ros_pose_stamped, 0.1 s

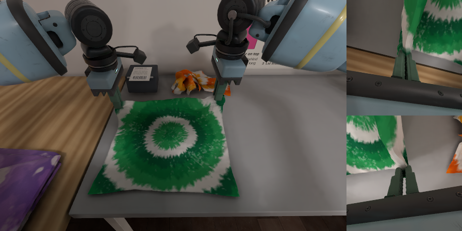R 615 -129 109, 10 0 -100, 100 1 10, 8. L 601 159 89, 10 0 -99, -99 0 -10, 2. Base. Head 0 42. Camera 243 0 362, 74 0 -67, 0 -100 0
right_pose: {position: {x: 0.6152, y: -0.1295, z: 0.1087}, orientation: {x: 0.703, y: 0.709, z: 0.035, w: 0.035}}
right_gripper: {position: 0.0075}
left_pose: {position: {x: 0.6010, y: 0.1590, z: 0.0885}, orientation: {x: -0.706, y: 0.706, z: -0.037, w: 0.036}}
left_gripper: {position: 0.0021}
base: {forward: 0.0000, left: 0.0000, turn_left: 0.000}
head: {pan: -0.002, tilt: 0.732}

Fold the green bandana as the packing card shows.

right_pose: {position: {x: 0.5969, y: -0.1284, z: 0.1186}, orientation: {x: 0.703, y: 0.709, z: 0.044, w: 0.044}}
right_gripper: {position: 0.0050}
left_pose: {position: {x: 0.5877, y: 0.1600, z: 0.0955}, orientation: {x: -0.705, y: 0.706, z: -0.047, w: 0.045}}
left_gripper: {position: 0.0028}
base: {forward: 0.0000, left: 0.0002, turn_left: 0.000}
